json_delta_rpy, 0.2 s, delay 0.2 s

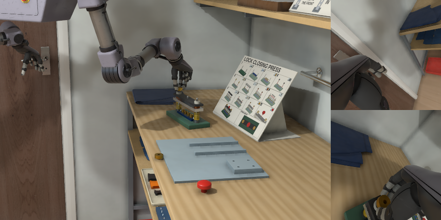R 542 -319 132, -1 0 -100, 100 -7 -1, 22, tips 16 28 124, 22 65 125, 5 65 125, -12 43 56, -28 40 51. L 320 340 175, 0 0 -100, -100 0 0, 96, tips 15 12 123, 26 -105 124, 5 -106 125, -16 -106 122, -40 -102 103. Base. Camera -1264 -1224 589, 85 46 -27, 48 -88 1

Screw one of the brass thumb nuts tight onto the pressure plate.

{"right": {"position": {"x": 1.3, "y": 0.4, "z": 0.9}, "rotation": {"roll": 0.2, "pitch": -0.1, "yaw": -21.3}, "grip": 0.08}}
